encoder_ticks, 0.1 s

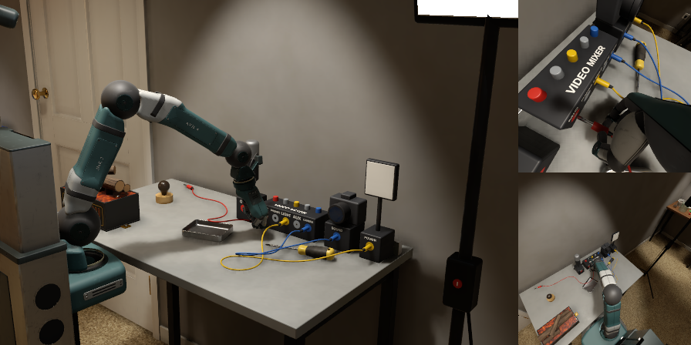R joints 24 16 108 43 76, 533 -167 32, 27 52 -81, -2 -84 -55, 2, tips 18 34 106, 18 57 108, 7 45 62. Torso joints 411. Camera -636 -1294 669, 70 66 -28, 69 -73 1
2316,2231,3282,2536,2917,2,18,34,106,18,57,108,7,45,62,411

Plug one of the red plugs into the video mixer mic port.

2314,2235,3275,2538,2919,0,19,43,102,20,49,104,7,45,62,411
